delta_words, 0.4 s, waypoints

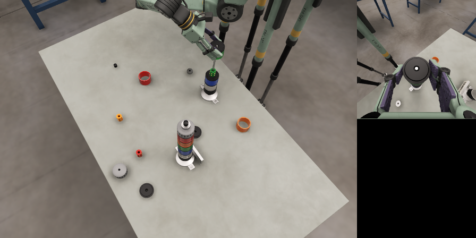R 130 796 700, 69 71 -12, -18 0 -98, 57. Base. Camera 1117, -1 89 45, 100 1 0

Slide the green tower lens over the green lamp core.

R down 79 tipaway 0 close 6 B500500500
